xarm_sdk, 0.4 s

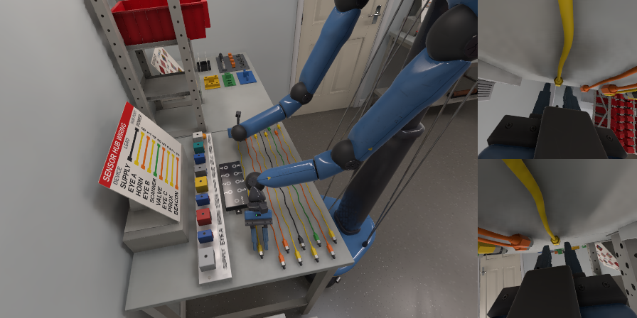R 503 -350 31, -1 -82 -57, 100 -1 -1, 28. L 521 306 31, 11 81 -57, -99 13 0, 28. Base. Camera 598 640 814, -7 -70 -71, -98 17 -7
right.set_servo_cartesian([503.3, -350.1, 31.3, -179.5, 55.1, 89.6])
right.set_gripper_position(254)
left.set_servo_cartesian([520.8, 305.9, 30.8, 179.9, 55.0, -97.7])
left.set_gripper_position(253)
base.move(0.0, 0.0, 0.0)

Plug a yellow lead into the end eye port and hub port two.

right.set_servo_cartesian([503.3, -350.2, 17.6, -179.5, 55.0, 89.6])
left.set_servo_cartesian([520.8, 305.7, 17.2, 179.9, 54.8, -97.7])
base.move(0.2, 0.0, 0.0)
